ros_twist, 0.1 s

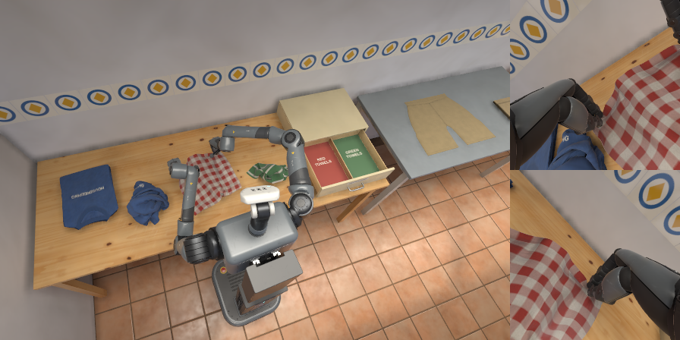R 645 -18 1008, 1 0 -100, 98 19 1, 0, tips 16 38 124, 24 49 124, 6 50 125, -13 48 121. L 589 205 1008, 2 0 -100, -99 -11 -2, 0, tips 16 -38 124, 24 -50 125, 6 -51 126, -13 -47 121. Base. Camera -219 205 2379, 43 -25 -87, -37 -92 8

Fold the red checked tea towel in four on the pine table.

right_twist: {linear: {x: 0.001, y: 0.000, z: 0.088}, angular: {x: 0.00, y: 0.00, z: 0.00}}
right_gripper: {position: 0.000}
right_thumb: {thumb_x: 0.000, thumb_y: 0.000, thumb_z: 0.000}
right_index: {index_x: 0.000, index_y: 0.000, index_z: 0.000}
right_middle: {middle_x: 0.000, middle_y: 0.000, middle_z: 0.000}
right_ring: {ring_x: 0.000, ring_y: 0.000, ring_z: 0.000}
left_twist: {linear: {x: 0.002, y: 0.000, z: 0.087}, angular: {x: 0.00, y: 0.00, z: 0.00}}
left_gripper: {position: 0.000}
left_thumb: {thumb_x: 0.000, thumb_y: 0.000, thumb_z: 0.000}
left_index: {index_x: 0.000, index_y: 0.000, index_z: 0.000}
left_middle: {middle_x: 0.000, middle_y: 0.000, middle_z: 0.000}
left_ring: {ring_x: 0.000, ring_y: 0.000, ring_z: 0.000}
cmd_vel: {linear: {x: 0.000, y: 0.000}, angular: {z: 0.00}}
